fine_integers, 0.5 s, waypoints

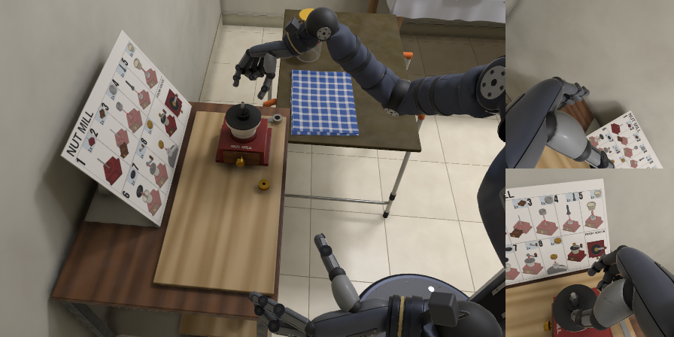R 557 -442 212, 40 46 -79, 76 -64 1, 37, tips 15 11 125, 16 84 127, 6 43 82, -10 40 66, -21 39 59. L 534 100 362, 54 -84 -9, -79 -54 29, 96, tips 15 12 123, 21 -106 124, 4 -106 125, -13 -107 122, -28 -104 102. Base. Camera 598 330 900, -4 -60 -80, -100 7 -1
55653,-44204,21216,-24892,-11636,-8560,3732,1499,1111,12539,1613,8425,12666,616,4261,8198,-982,3996,6617,-2132,3919,5932,53440,10031,36245,17446,-6448,13616,9600,1503,1197,12309,2112,-10565,12424,398,-10619,12530,-1257,-10690,12154,-2816,-10436,10223,0,0,0

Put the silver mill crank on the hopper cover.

55657,-44200,21201,-24892,-11634,-8560,9600,1499,-1189,12339,2400,10633,12409,639,10625,12575,-987,4037,6581,-2152,3902,5932,53446,10041,36241,17445,-6448,13617,9600,1503,1196,12310,2112,-10563,12425,398,-10616,12531,-1257,-10691,12154,-2816,-10435,10223,1,-1,0
